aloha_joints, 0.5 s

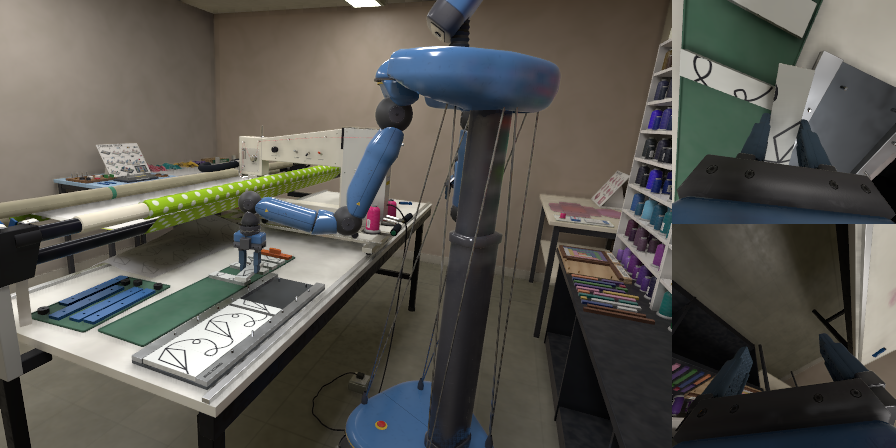R joints 50 1 132 0 -108 31, 335 -519 1064, 27 -32 -91, 96 20 21, 94. L joints 54 14 91 0 -105 77, 341 573 922, 1 0 -100, -76 -65 -1, 38. Torso joints 777. Base. Camera -846 1156 1422, 76 -60 -25, -61 -79 5
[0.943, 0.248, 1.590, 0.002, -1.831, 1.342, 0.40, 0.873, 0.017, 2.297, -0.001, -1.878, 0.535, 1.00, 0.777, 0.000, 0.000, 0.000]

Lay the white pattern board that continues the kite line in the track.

[1.127, 0.158, 1.703, 0.003, -1.860, 0.173, 0.32, 0.873, 0.017, 2.297, -0.001, -1.877, 0.535, 1.00, 0.777, 0.000, 0.000, 0.000]
